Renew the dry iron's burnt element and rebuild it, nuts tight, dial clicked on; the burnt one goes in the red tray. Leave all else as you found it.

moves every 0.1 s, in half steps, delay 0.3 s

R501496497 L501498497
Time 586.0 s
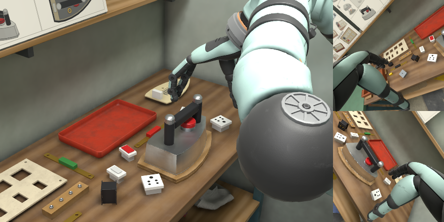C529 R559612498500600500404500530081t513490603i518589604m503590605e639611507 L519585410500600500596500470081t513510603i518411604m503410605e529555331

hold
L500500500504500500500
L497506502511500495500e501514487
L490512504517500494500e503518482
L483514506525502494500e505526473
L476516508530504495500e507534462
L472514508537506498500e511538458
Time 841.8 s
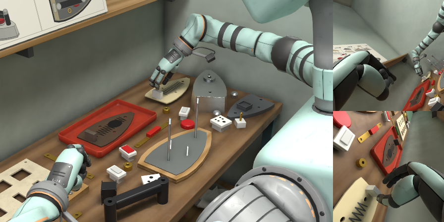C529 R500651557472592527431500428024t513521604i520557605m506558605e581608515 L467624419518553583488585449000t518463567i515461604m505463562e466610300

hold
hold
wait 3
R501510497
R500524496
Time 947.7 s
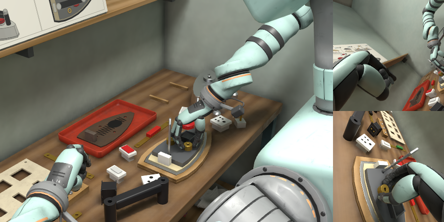C529 R518654482500600500400500494017t512525605i520554605m505554606e596570514 L467624418518553583489585449000t518463567i515461604m505463562e466610300

R502498499500572500500t502516495i499496498m500493498
R501498497500592500500t502513496m500494498e425506498
R499498498500584500500t502513496i499494499e400470480
R500496500502568499500t502515495i498494498m499493497
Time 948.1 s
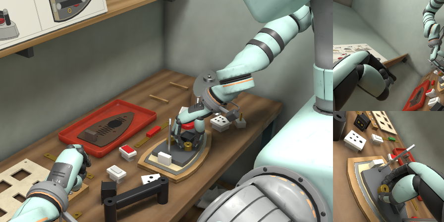C529 R518654482500600500404500529014t512527604i520553605m506554605e592573515 L468624418518553583489585449000t518463567i515461604m505463562e466610300

R500496500502560499500t503516495e425486479
R500498500502562499500
R501498502502580499500
R501498502502600499500
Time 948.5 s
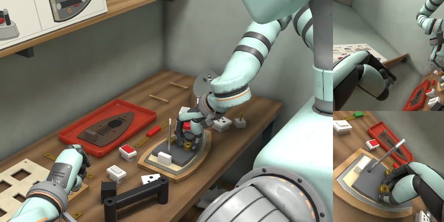C529 R518654482500600499434501575014t511526604i520553605m505553605e574569512 L467624418518553583489585449000t518463567i515461604m505463562e466610300

R501498502502610499500
R503498501500612500500
R506500501500610500500
R504500502499610498500
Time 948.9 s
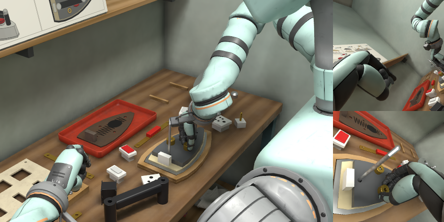C529 R517653482500600500498500600014t510526604i519552605m506553605e558571506 L467624418518553583489585449000t518463567i515461604m505463562e466610300

R503498501499610498500
R504498500500610500500
R504498500500610500500e512556516
R504498500500608500500
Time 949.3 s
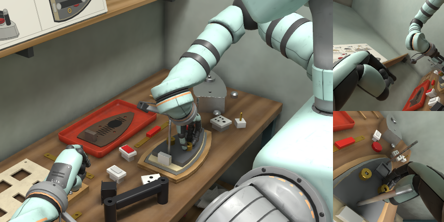C529 R517654482500600500573500569014t512527605i520553605m505553605e552578505 L467624418518553583489585449000t518463567i515461604m505463562e466610300

R506500501500608500500
R504500502497610499500
R503498501497610499500
R504498500500608500500
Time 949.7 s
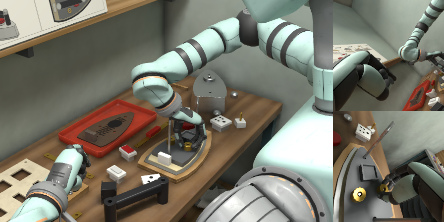C529 R518654482499600501600501493014t513526605i520553605m505552604e557590509 L467624418518553583489585449000t518463567i515461604m505463562e466610300

R504498500500608500500e572576516
R504500500500610500500
R504500500501610502500
R503498498501610502500
